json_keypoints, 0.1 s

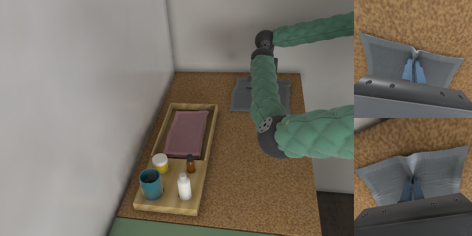R 854 -438 16, 0 1 -100, -91 -42 0, 7. L 785 -291 16, 0 0 -100, 91 42 0, 6. Base. Camera 199 801 875, 56 -57 -59, -76 -64 -10
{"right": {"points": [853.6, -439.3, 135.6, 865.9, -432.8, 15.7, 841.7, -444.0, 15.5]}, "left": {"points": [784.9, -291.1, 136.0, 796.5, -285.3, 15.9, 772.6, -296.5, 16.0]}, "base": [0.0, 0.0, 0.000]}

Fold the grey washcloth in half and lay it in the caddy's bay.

{"right": {"points": [853.1, -439.8, 138.0, 864.4, -434.0, 18.0, 841.8, -444.4, 17.9]}, "left": {"points": [785.3, -290.3, 138.5, 796.2, -284.7, 18.5, 773.7, -295.2, 18.5]}}
